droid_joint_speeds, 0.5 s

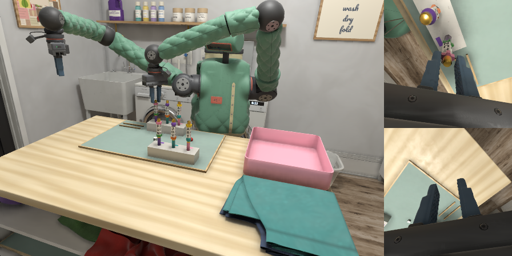R joints 19 121 -11 98 120 -95 52, 520 -738 1150, 0 0 -100, -77 -64 0, 28. L joints 135 -9 -100 102 -47 68 136, 417 -354 1021, 0 0 -100, 62 -79 -1, 21. Torso joints 478. Camera 1542 -135 1322, -93 -3 -36, -5 100 3

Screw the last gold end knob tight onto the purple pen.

[0.00, 0.00, 0.00, 0.00, 0.00, 0.00, 0.00, 0.75, 0.00, 0.00, 0.00, 0.00, 0.00, 0.00, 0.00, 0.81, 0.000]
